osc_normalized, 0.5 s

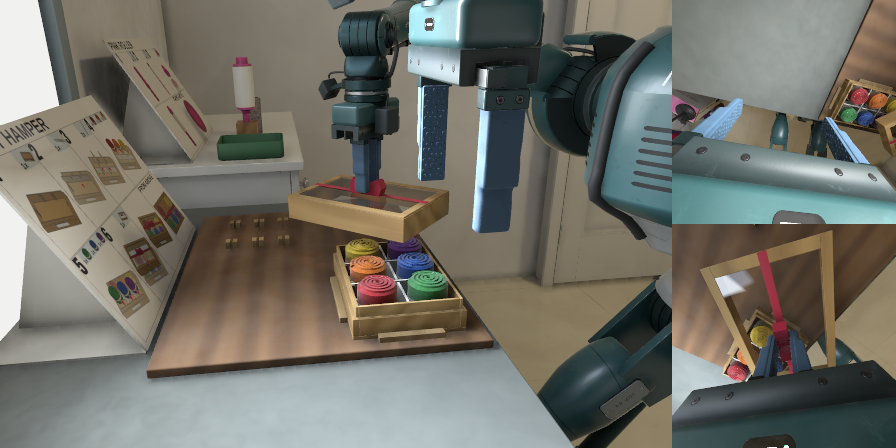R 389 -211 144, 0 0 -100, -69 -72 0, 17. L 399 196 254, 0 0 -100, 0 -100 0, 110. Base. Camera 527 539 357, -11 -93 -34, -99 13 -3

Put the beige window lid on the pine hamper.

[-0.030, 0.324, -0.028, 0.001, 0.014, -0.572, 0.85, 0.000, 0.000, 0.000, 0.000, 0.000, 0.000, -1.00, 0.000, 0.000, 0.000]
